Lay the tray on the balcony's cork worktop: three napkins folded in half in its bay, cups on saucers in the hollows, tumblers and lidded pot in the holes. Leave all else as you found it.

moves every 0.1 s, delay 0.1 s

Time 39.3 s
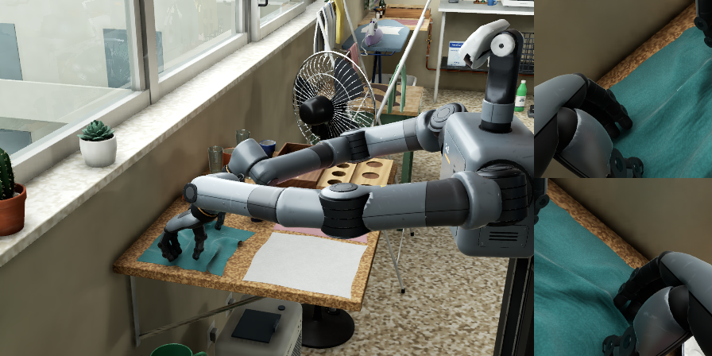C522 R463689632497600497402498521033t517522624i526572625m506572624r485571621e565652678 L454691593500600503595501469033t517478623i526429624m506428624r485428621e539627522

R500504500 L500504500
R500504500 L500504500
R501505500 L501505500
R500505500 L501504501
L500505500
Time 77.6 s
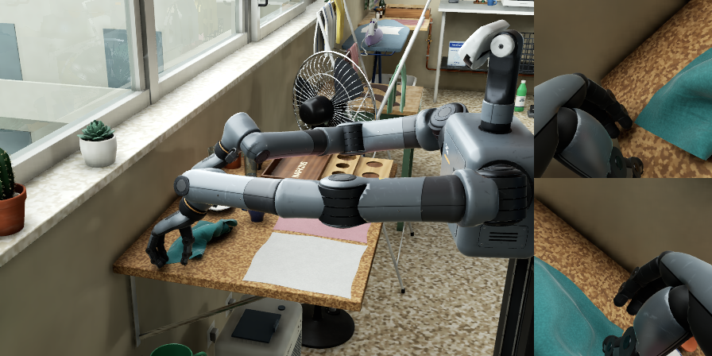C522 R461676636504600497403505523034t517522623i526572624m506573624r485571621e561646676 L448689584503599490598495479027t517473623i526430624m506428624r485430621e539625529

R499510503500502498500t500507499i500497499m500499499 L500495502t500504501i500500501m500500501r500500499
R499507503500501499500t501519495i499490497m500496498 L499496504501501499500m500501501r500499500
R500507502t500499500i500499500m500500501 L499497508503501499500i500498501
R500506502t501504499i500496500m500497500 L499498511503501499500m500501500
R500505502t499491503i500505502m500501501 L499497515503501498500
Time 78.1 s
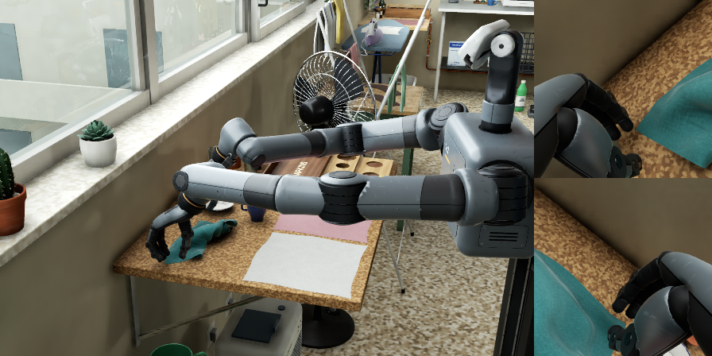C522 R461680637507600497404507525015t517534621i525563623m506568623r485569621e561646675 L447687586504600492597494478027t517474623i525431625m506431625r485431621e539625530

R500505502 L499497516503502498500
R500505501 L499498516503502499500
R500506500i500502500 L498499512503501499500
R500507500t500499500 L499500509503501499500
R500508500 L499503505
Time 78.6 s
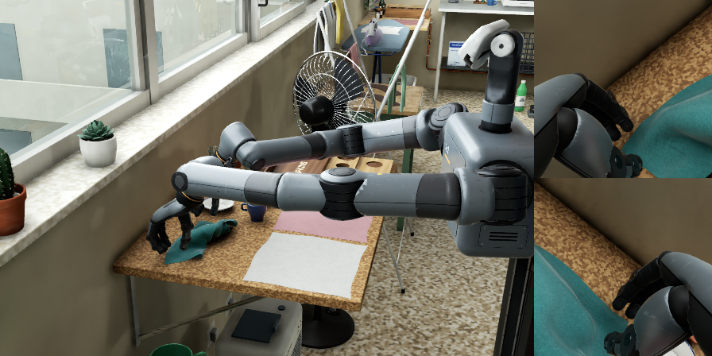C522 R461684638507600497404507525027t516525624i525568625m506569624r485569621e561648675 L447685594507600498597492475027t517475623i525432625m506431625r485431621e540627541

R500509500 L500507503
R500509500 L500510502
R500509500 L500512501
R501508500 L500510500
R501506500 L500507500
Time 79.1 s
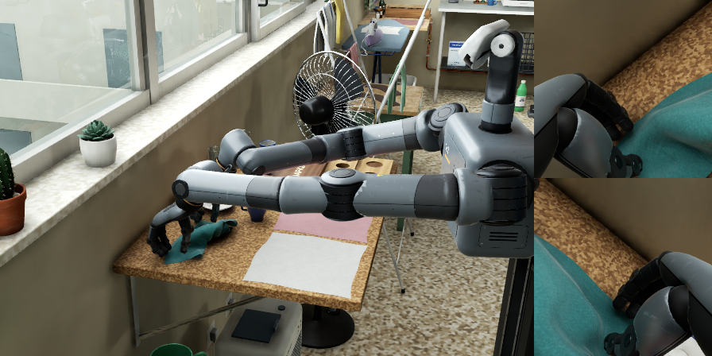C522 R461688638507600497404507525027t516525624i525569625m506569624r485569621e562650675 L447690596508600499596492475027t517475623i525432625m506431625r485431621e541629543

hold
hold
hold
R500500500 L500500500
R500501500 L500502500
R500502500
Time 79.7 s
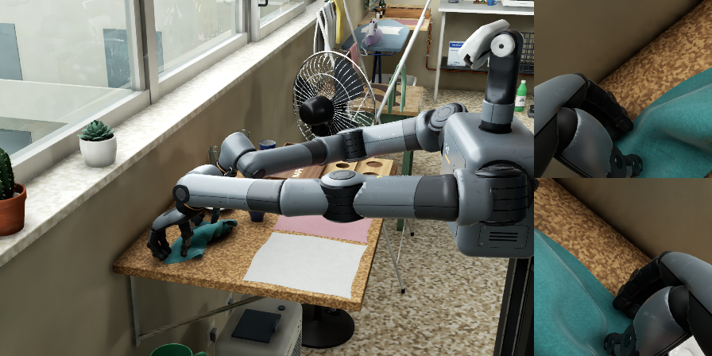C522 R461690638507600497404507525027t516525624i525569625m506569624r485569621e562650675 L446692596507600499596493475027t517475623i525432625m506431625r485431621e541630544

R500503500 L501502500
L501502500
R501502500 L500503500
R501502500
R500503500 L501503500
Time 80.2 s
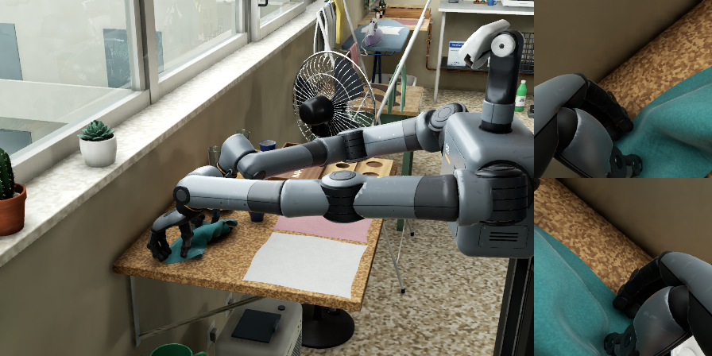C522 R461690638506600497404507525028t516525624i526569625m506569624r485569621e562651675 L446692596507600499596493475027t517475623i525432625m506432625r485431621e541630544

hold
R500504500i500499500
hold
R500503500
L500504500
hold
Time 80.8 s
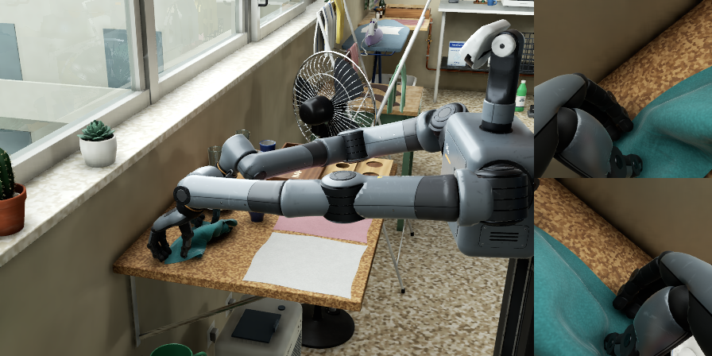C522 R461691638506600497404507525027t516525624i525569625m506569624r485569621e562651675 L447692596507600500597493475027t517475623i525432625m506431625r485431621e541630544

Li500499500
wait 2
R501503500 L501503499
R503503499 L503503499
R505503499 L503503499
R506503498 L504504499
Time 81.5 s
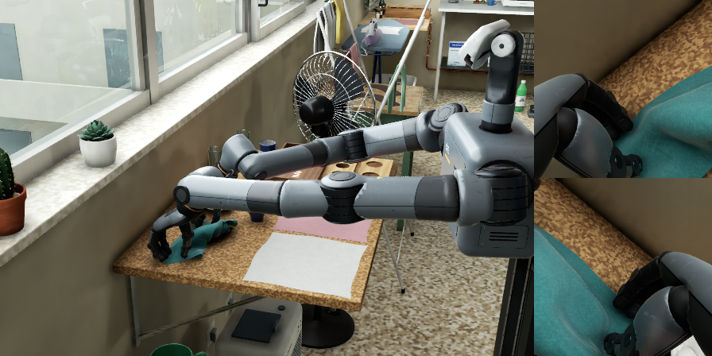C522 R462690638506600497404506526028t516525624i526571625m506569624r485569621e563651676 L447692596507600500597494475028t517475623i526431625m506430625r485431621e541630542

R507503498i500497500 L504504499
R506503498i500496500 L505503499
R506504498 L505503499
R506504498i499494499 L504504499i500504500m500501500
R507503498 L504503499
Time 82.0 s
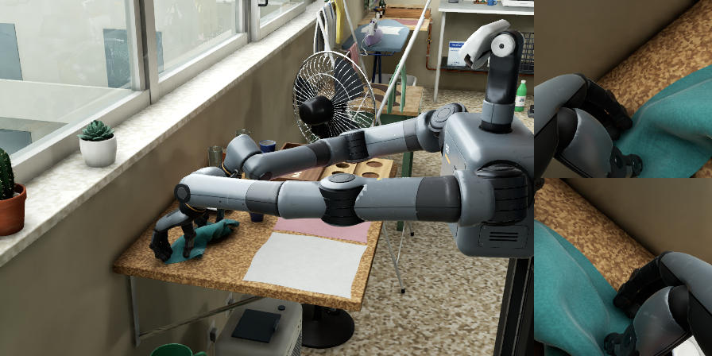C522 R464690637505600497404506526029t516525624i526572626m506569624r485569621e564652677 L448692595506600500597494475029t517475623i526427625m506431625r485431621e540630538

R507503498i499493498 L505503499i499506500
R505503499 Li499507499
hold
L502504499i499506499
Ri500502501m500499500 Li500505499
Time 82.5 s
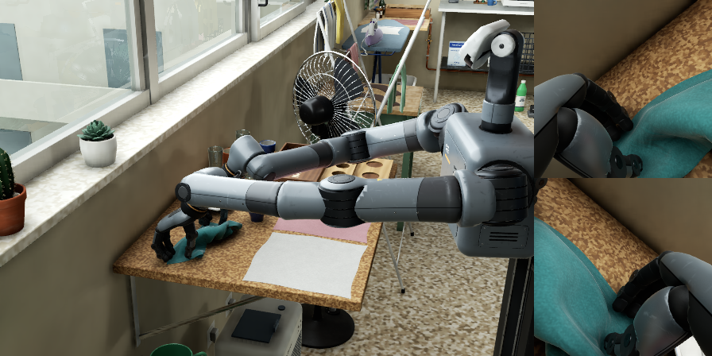C522 R466691637506600497403507525026t516525624i525565624m506570624r485569621e565652678 L449692595507600500597494475027t517475623i526431625m506432625r485431621e540629537

Ri500503501
Ri500503501m500498500 L501503499500500500500i500505499
R501503500 L502503499500500502500
Ri500503500 L502503499500500502500i500502499
L501503499i500498500
Li500496501
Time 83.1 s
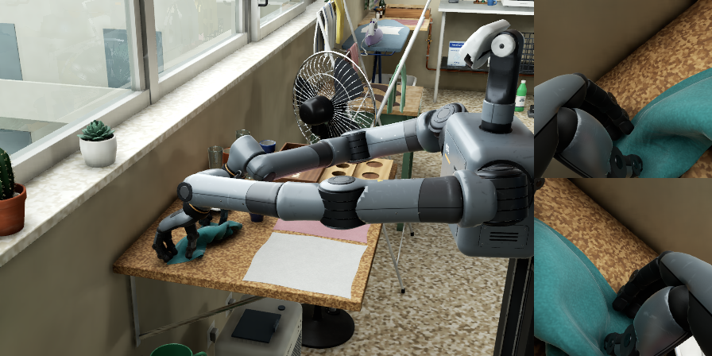C522 R466691637506600497403507525027t516525624i525567624m506569624r485569621e565652678 L450692595504600500597496475025t517475624i525436624m506431625r485431621e539629534

R500504500
Ri500502501m500498501
Li500498500
hold
R501504500 Li500498500
Rt500501500i500499500m500497500r500499500 Lt500499500i500500501m500502500r500502500
Rt500505500i499494500m500494500r500495500 Lt500495500i500504500m500505500r500505500
Rm500498500 L500504500i500505500r500505500
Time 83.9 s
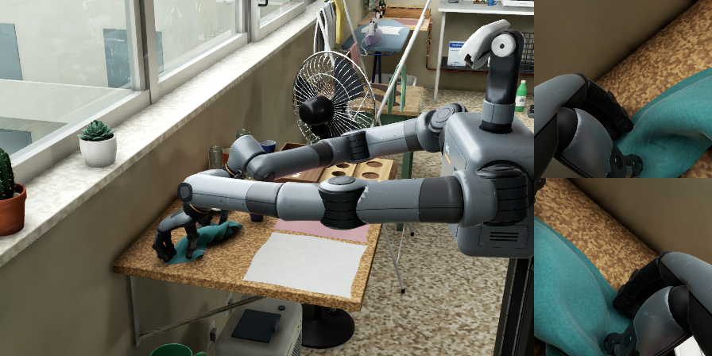C522 R466690637506600497403506525026t516525624i525568625m506568625r485569621e565652678 L450692595504600500597496475026t517474624i525432625m506431625r486432621e539629534

Rt500505500i499494499m500499499r500495500 Li499506500m500505500r500505500
Rt500504500i499493499r500495500 Lt500496500i499506500m500505500r500505500
Rt500504500r500495500 L501503499t500496500i500502499m500505500r500505500
Rt500504500r500495500 Li500501499m500505500r500506500
Rt500504500i500495500m500501500r500495500 Lt500496500m500505500r500506500
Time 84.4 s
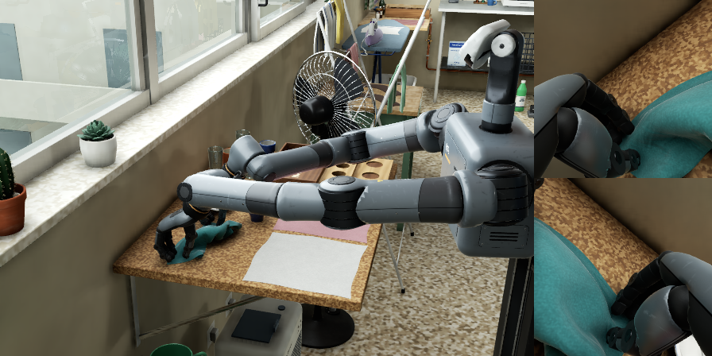C522 R466691637506600497403506525015t517532624i525560625m506567624r486560621e565652678 L449692595504600501597497475014t517468624i525435625m506439625r486440621e539629534

Rt500504500r500495500 Lt499496500m500505500r501506500
R501504500t500505500i500499500r500495500 Lt499496500m500506500r501506500
Rt500505500r500495500 Lt500496500m500501500r501506500
Rt500505500r500495500 Lt500496500r501506500
Rt500506499r500495500 L501504500t500495500m500499499
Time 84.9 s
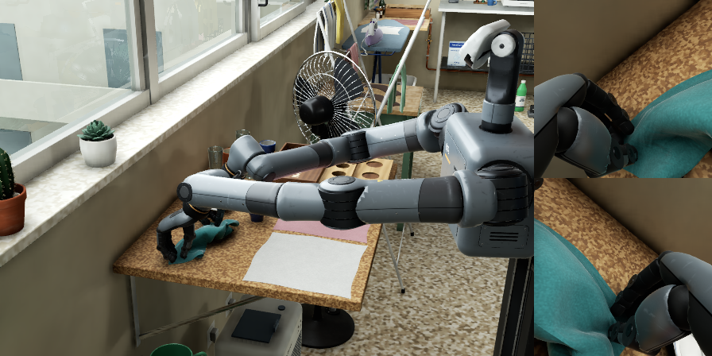C522 R466691637506600497404506525010t516538624i525560625m506568624r487553621e565652678 L449692595504600500597496475007t517462624i525435625m506442625r487449621e539629534

Rt500506499r500495500
Rt500505500 Lt500495500
Lt500495500
Rt501504500i500497499r500501500 Li500501500r499494500
Rt502513494i499489496m500496499r499509500 Lt502486494i499509497m500505498r499493500
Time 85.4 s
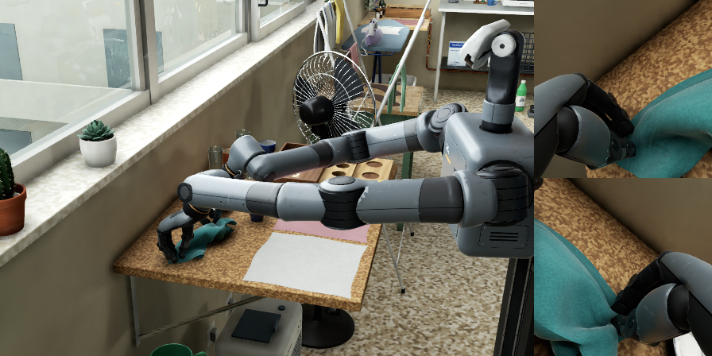C522 R466691637506600497404506525005t516543624i525561625m506568624r487548621e565652678 L450692595504600501597496475001t517456624i525435625m506442624r487452621e539629534

Rt504525488i498482494m500492498 L501504500t504475488i499517495m500509497
Rt505531483i498478491m500490497 Lt505471483i498520493m500510496
Rt505528484 L501503500t504477486
Ri498478491 L501504500
hold
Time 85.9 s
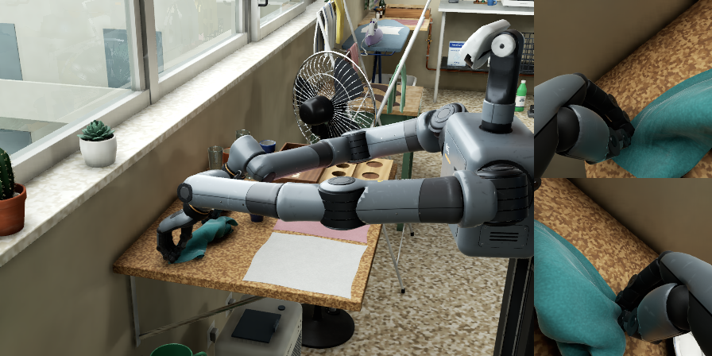C522 R466691637506600497404506525000t514551621i525559625m506561622r487556621e565652678 L450693595504600501597496475000t517446620i525439624m506445624r487445621e539629534

R500504499t508523487r500499500
Rt508523487
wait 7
L501505500
hold
L501504500
hold
hold
R500502499 L501503500
R500500499 L501501500
R500498499 L500498501
R500495499 L500496501
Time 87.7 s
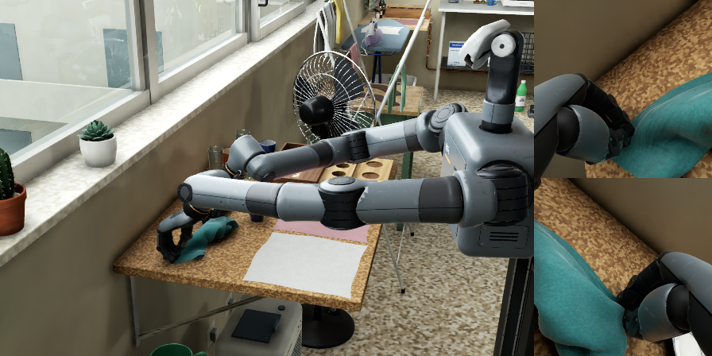C522 R466690637506600497404507526000t513553620i524558625m506562623r487556621e565652678 L450692595504600500597496475000t517446620i525439624m506445624r487445621e539629534

R500493499 L501493501
R500492499m500495498 L501492500m500508496
R500493499 L501492500
R500493500 L500493500
R500493500 L500494500
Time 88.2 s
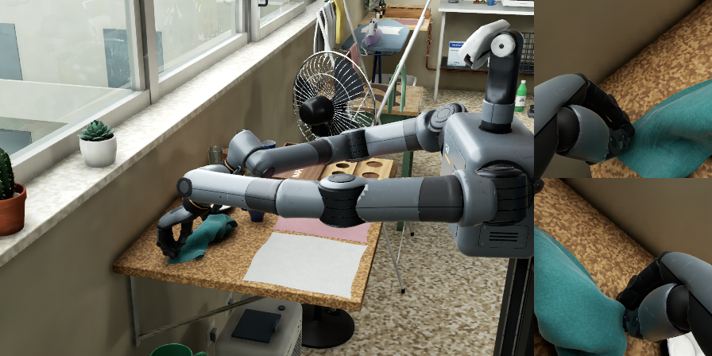C522 R466687636507600497404507525000t512553620i524558625m506563623r487556621e564651678 L450689595504600500597496475000t517446620i525439624m506445624r487445621e539627533

R500494500 L500494500t504480488
R500496499 L500495501t504483490i499514495m500507497
R500497499 L500497501t502490494i499509497m500505498
Lt501498498i500505499m500502500
Lt500505500i500500501m500500501
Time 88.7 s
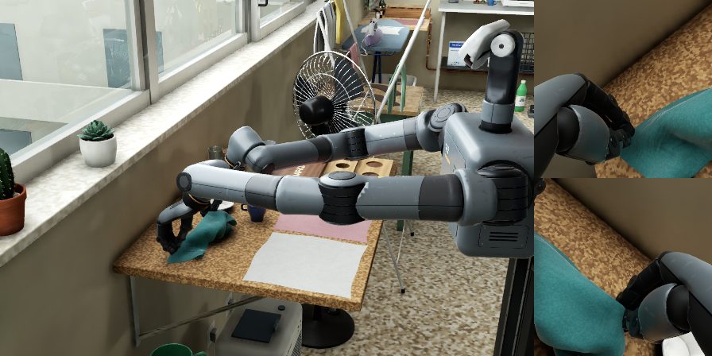C522 R466685636507600497404507525000t512553620i524558625m506563623r487556621e564650678 L450687596504600500597496475000t517447620i525439624m506445624r487445621e539626533

Lt499508502i500498501m500498501
Lt499506501
Lt499505501
R500497500 L501498499t499511502i501494500m500493501r499493501
R499494500 L501497499t499525503i501485501m500486501r499485501
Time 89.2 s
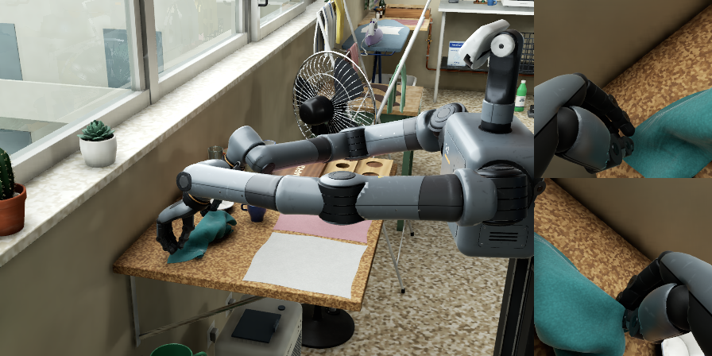C522 R466685636507600497404507525000t512553620i524558625m506563623r487556621e564650678 L450687596504600500597496475000t517455621i525438625m506443625r487445621e539626533

R498490499500500501500 L501496498t500533501i502480500m500476500r498474500
R498487498 L501495498501500501500t500528501i502484500
R497485497500501501500 L501494498t500516499m500486499
R497486497 L501494498r499494499
R498487498501500501500 L501495498500501501500t501501500
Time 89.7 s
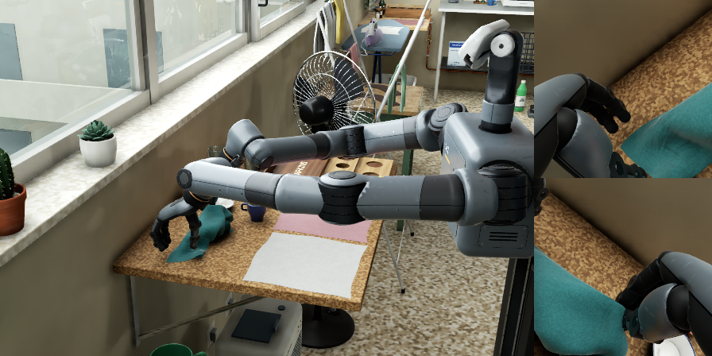C522 R465678635505600497404506526000t512553620i524558625m506563623r487556621e562648677 L450684595503600501597497475056t516490623i527417625m506418625r484419622e539624530

R498486498 L501495498
R497485498500500502500 L501494498
R497486498 L502494498
R497486498500500501500 L502494498
R497486498501500501500 L501494498500500501500
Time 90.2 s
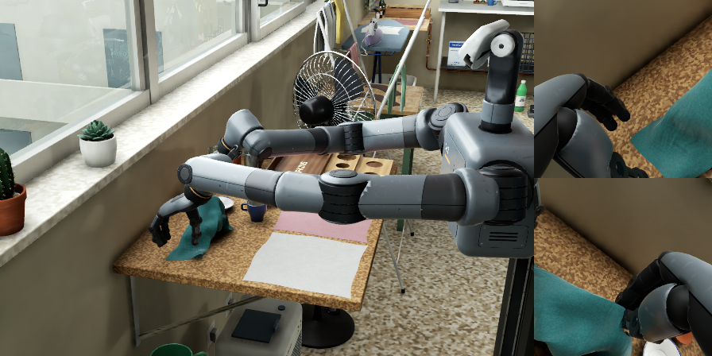C522 R463671634503600497403504526000t512553620i524558625m506563623r487556621e560645676 L451681594502600501597498474057t517490624i527416625m506416625r484417621e539623527

R497486498 L501494498501500501500
R498487498500500501500 L501495497
R498486498500500502500 L501495497
R498486498e496491499 L501494498500500501500
R498487498 L501494499
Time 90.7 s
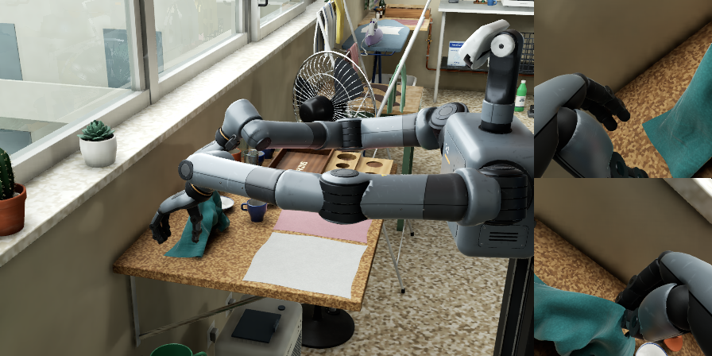C522 R462663633501600498403501526000t512553620i524558625m506563623r487556621e559641675 L451678592501600502597499474057t517490624i527416625m506416625r484416621e539621525

R498489498500500501500 L501495499
R498492499 L501497499
R499495500 L500498499
hold
R500499499
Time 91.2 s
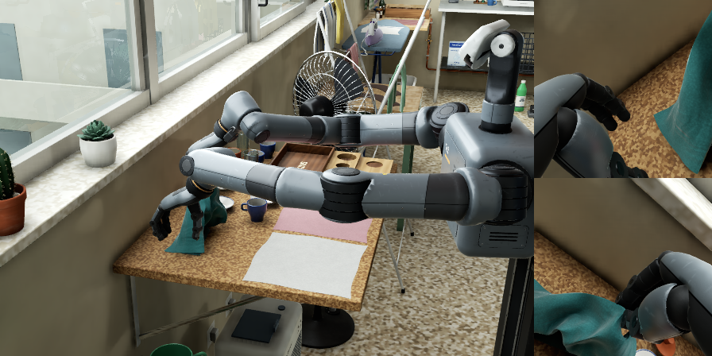C522 R461659632500600498403500526000t512553620i524558625m506563623r487556621e558640674 L451676592501600502597500474057t517490624i527416625m506416625r484416621e539620524

hold
hold
hold
hold
hold
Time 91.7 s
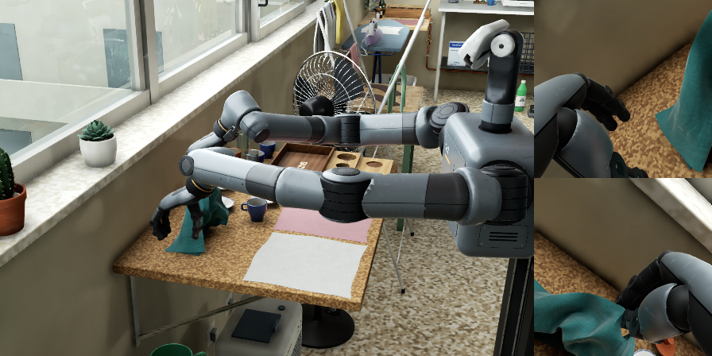C522 R461659632500600498403500526000t512553620i524558625m506563623r487556621e558639674 L451676592501600502597500474057t517490624i527416625m506416625r484416621e539620524

hold
hold
hold
hold
hold
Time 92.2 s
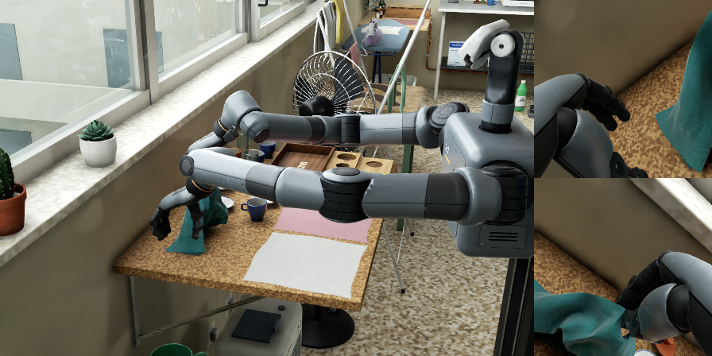C522 R461659632500600498403500526000t512553620i524558625m506563623r487556621e558640674 L451676592501600502597500474057t517490624i527416625m506416625r484416621e539620524

hold
hold
R500499500 L500499500
R500495500e500495500 L500495500e500495499
R500488500e500488500 L501488500e500488499
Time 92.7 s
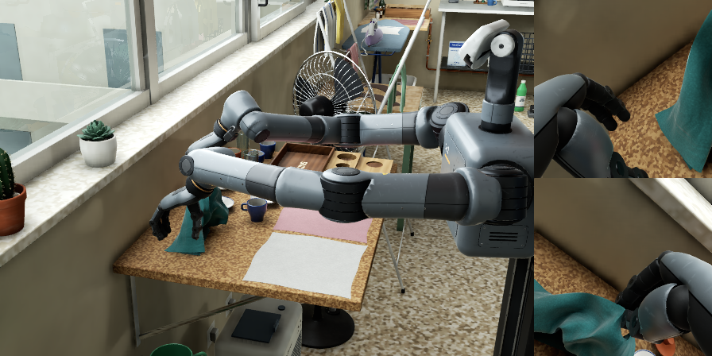C522 R461659632500600498403500526000t512553620i524558625m506563623r487556621e558639674 L451676592501600502597500474057t517490624i527416625m506416625r484416621e539620524

R501481500e500481500 L501480500e500482498
R501475500e500477500 L501475499e500478499
R501470500e499474499 L500471500e500474499
R500474500e499476500 L500474500e500475500
R500480500e500480500 L500480500e500479500
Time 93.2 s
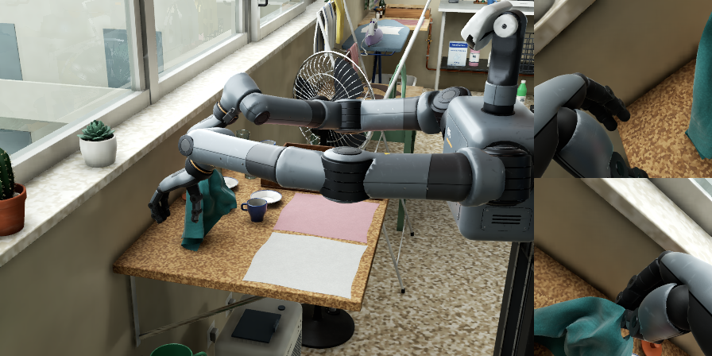C522 R461645632500600498403500526000t512553620i524558625m506563623r487556621e557627674 L451662592500600502597500474057t517490624i527416625m506416625r484416621e539607524

R500481501e500480500 L500481500e500480499
R500478500e500478500 L500478500e500478499
R501478500e500478500 L500479500e500478499
R501484500e501480500 L501483500e500481500
R500491500e501488500 L501491500e501488501
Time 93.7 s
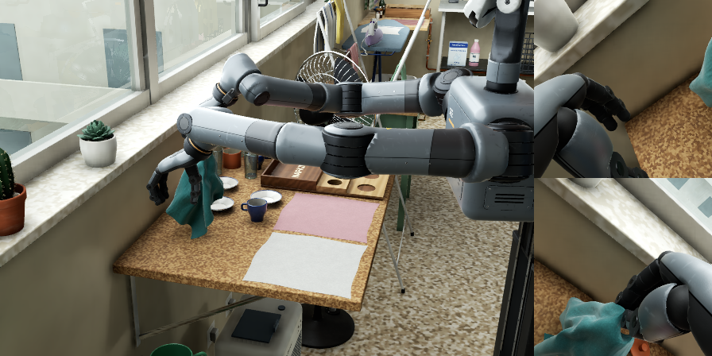C522 R461634632500600498403500526000t512553620i524558625m506563623r487556621e558615674 L451652592501600502597500474057t517490624i527416625m506416625r484416621e539596524

Re500496500 L500498500
hold
hold
hold
hold
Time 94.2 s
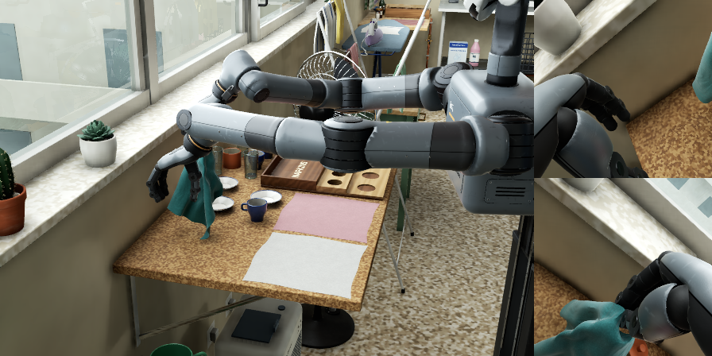C522 R460634632500600498403500526000t512553620i524558625m506563623r487556621e558614674 L451651592501600502597500474057t517490624i527416625m506416625r484416621e539595524

hold
hold
hold
R502496499 L501500497501500500500
R504491498 L503501494502500500500
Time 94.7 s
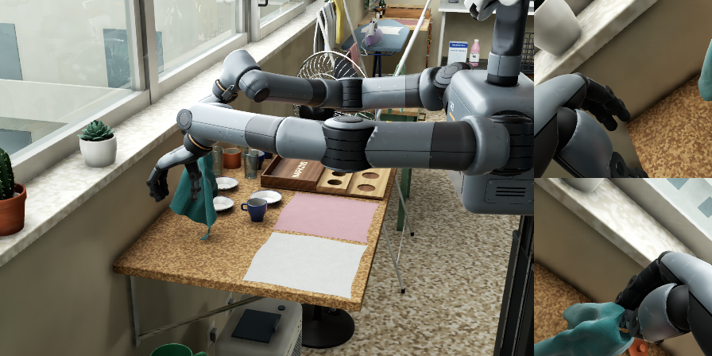C522 R461633632500600498403500526000t512553620i524558625m506563623r487556621e558614674 L451651592501600502597500474057t517490624i527416625m506416625r484416621e539595523

R507485496 L506502490503500499500
R508482495 L507503488504500499500
R509481496 L507503487505500499500
R508481497 L507503487505500499500
R508481496 L507504487504500498500
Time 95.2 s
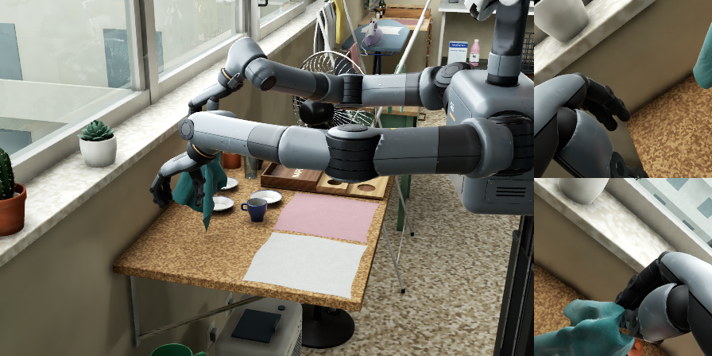C522 R465624630500600498403500526000t512553620i524558625m506563623r487556621e557611675 L455653586502600510597501474057t517490624i527416625m506416625r484416621e540597512

R508481496500501500500 L507504488504500498500
R508482497 L506502488504500499500
R507484497501500500500 L505502489504500499500
R505489497 L504502493
R504492498 L503502495502500499500
